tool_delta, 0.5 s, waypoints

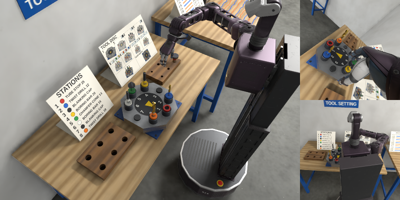R 106 941 1008, -1 100 0, -59 0 -81, 67, tips 13 -1 104, 20 79 106, 5 79 105, -8 34 55, -18 33 49. Base. Camera 1997, 1 79 61, 100 -1 0

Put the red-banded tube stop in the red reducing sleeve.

R434318506501501512501t500499500i501501500m500500500r500500500l500500500 B500500500
